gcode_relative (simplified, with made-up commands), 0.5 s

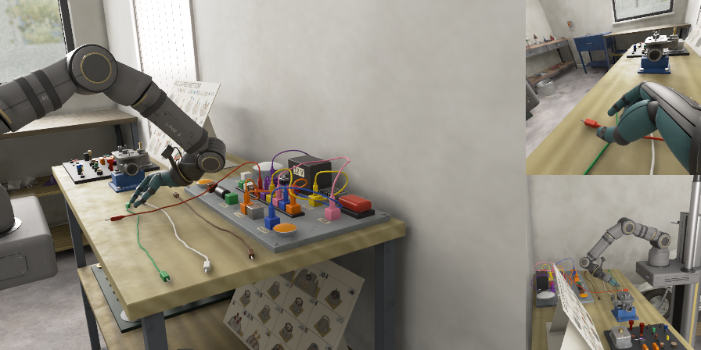R 377 156 39, -80 0 -60, 0 100 -1, 12, tips 13 22 105, 13 57 105, 5 36 62. Base. Camera 137 -942 378, 45 85 -26, 87 -48 -6

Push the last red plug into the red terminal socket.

G91 G1 X-25.8 Y6.6 Z-13.0 A0.6 B4.0 C-3.3 S12.6
